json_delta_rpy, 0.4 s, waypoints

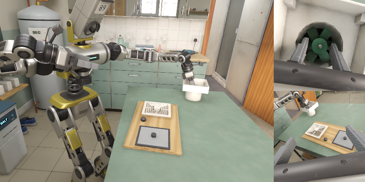R 350 -183 1163, 38 87 -31, 92 -40 0, 110. L 510 498 912, 39 18 -91, 41 -91 0, 47. Base. Camera 897 -596 1334, -57 73 -39, 78 63 4

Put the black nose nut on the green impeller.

{"left": {"position": {"x": -0.7, "y": 0.0, "z": 14.6}, "rotation": {"roll": -0.2, "pitch": 0.1, "yaw": 0.2}}}
